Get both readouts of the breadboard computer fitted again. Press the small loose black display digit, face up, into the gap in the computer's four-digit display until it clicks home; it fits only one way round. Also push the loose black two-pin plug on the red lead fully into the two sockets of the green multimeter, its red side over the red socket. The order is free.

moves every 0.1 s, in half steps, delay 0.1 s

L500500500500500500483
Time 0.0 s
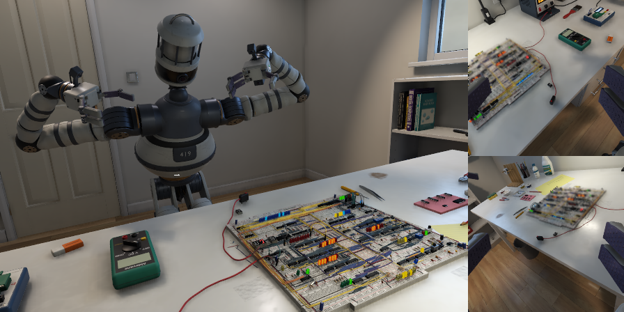C514 R424514453591529470461533414120e327538499 L515508477474550417407508535120e570515564

R519508482501504503500 L521502507502494501500
R548520454504510506500 L553504520504484502466
R569528435506514507500 L575506528505478504500
R574530430506516507500 L582508529505474504460
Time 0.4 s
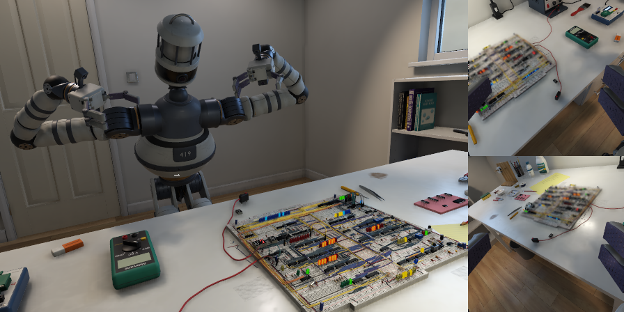C514 R430516446589532467457533416120e327534494 L522508480479551416404507528114e570517568

R572530434504518506500 L580508528507474503464
R571530436504518506500 L581506530507474503471
R573530446504518506500 L581506530507474503500
R575534457506518507490 L583508531507474503477
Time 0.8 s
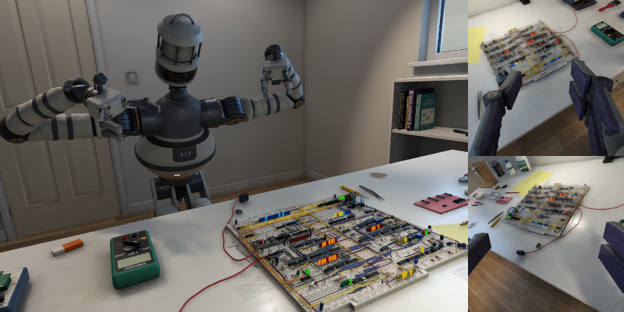C514 R446523432583539459446534423120e335525474 L538510486493554416401503510051e568523578

R572538472507522510500 L581508530505474502500
R574542483509530513485 L581508530505474502500
R575542499512538517500 L560506523505480502500
R576544511513544519482e656454413 L529502509
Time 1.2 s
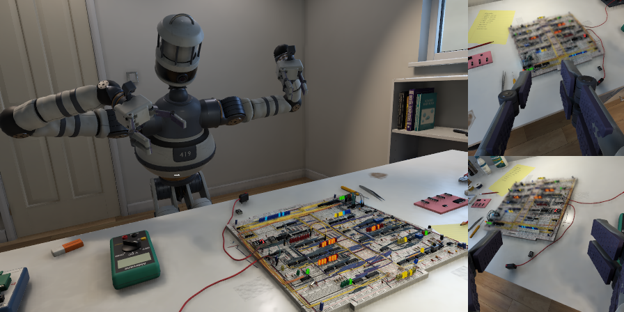C514 R461531427571548448431533436096e351519455 L555511492506557418400500493035e566527584

R575546523514546522500 L508500502
R576548537514546522482
R576550546514546522500
R576550550514544522482
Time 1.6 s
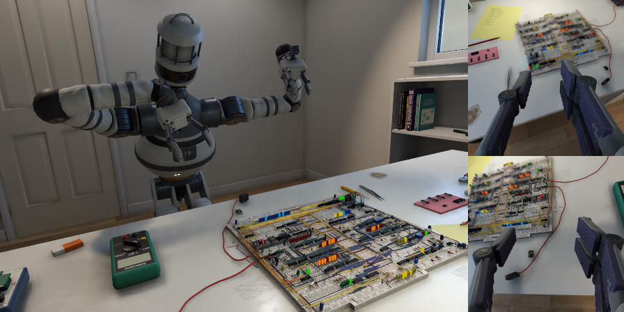C514 R477541433543564436410526466068e386509441 L557511493508558419400500490035e566527585

R575550552514542522500e672462537
R575552552514544522483e664456564
R574550549515544520500e648470576
R572550549515544520493e641496586
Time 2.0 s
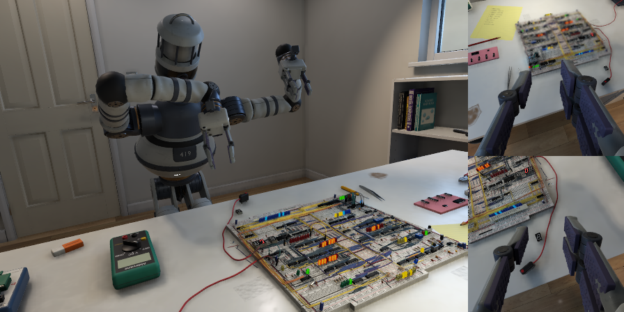C514 R493552444509575434401512499040e424501448 L557511493508558419400500490035e566527584

R562550542512536517500e613518576
R545552532509522509500
R525554518505510502500
R508556506502504501500 L498500499
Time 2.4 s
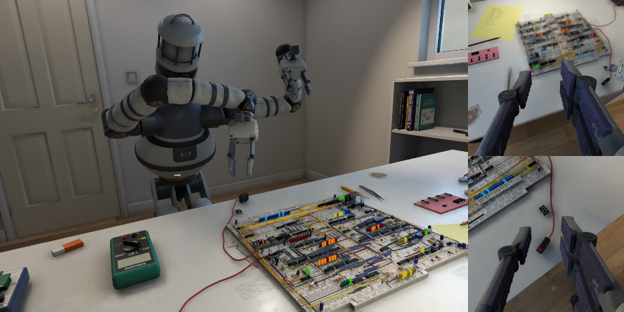C514 R504563452486579441403500523035e448504464 L557511493508558419400500490035e566527584

R502542501
R501522498501498498500
hold
hold
